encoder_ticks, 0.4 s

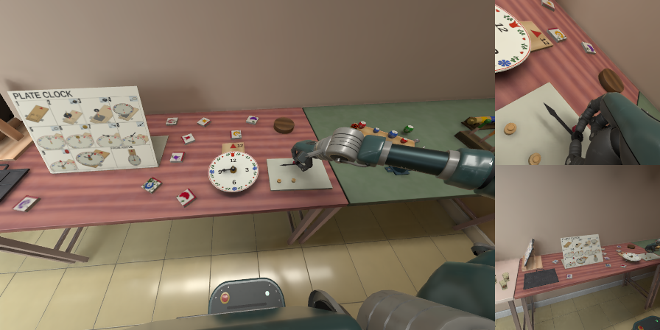R joints 103 72 -120 120 -124 44 -131, 498 -232 51, 0 1 -100, 97 26 1, 4, tips 18 33 106, 19 59 108, 7 45 63, -10 42 56, -22 41 51. Torso joints 626. Base. Head -5 52. Camera 128 -11 541, 62 -5 -79, -8 -100 0
3216,2872,686,3417,636,2545,553,4,18,33,106,19,59,108,7,45,63,-10,42,56,-22,41,51,626,0,0,2048,1995,2636

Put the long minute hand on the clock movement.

3232,2759,748,3536,478,2851,1034,0,18,36,104,19,55,106,7,45,62,-10,42,56,-21,41,51,626,0,0,2048,1994,2636
